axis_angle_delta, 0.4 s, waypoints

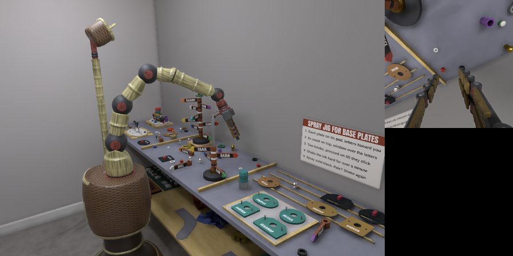R 740 -107 200, 38 -11 -92, 27 96 0, 48. Base. Camera 23 -1661 761, 26 92 -28, 96 -29 -5

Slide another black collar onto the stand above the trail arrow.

position: 10.5 2.3 -5.9; rotation: -0.01 -0.08 1.00 19.1
base: 0.0 0.0 0.0
